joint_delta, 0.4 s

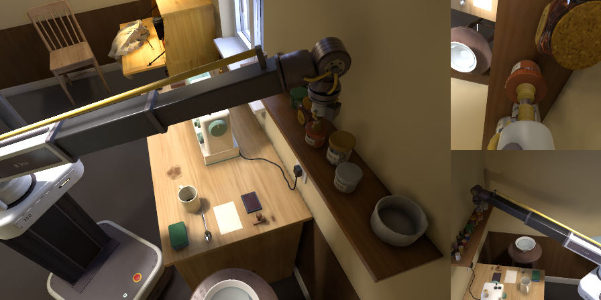R joints -28 105 260 272 0 -105 43, 912 460 51, 0 0 -100, 27 96 0, 40. Torso joints 701. Camera 1003 -78 560, -39 55 -74, 87 48 -10

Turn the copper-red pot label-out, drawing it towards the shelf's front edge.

R499509498498498511480500
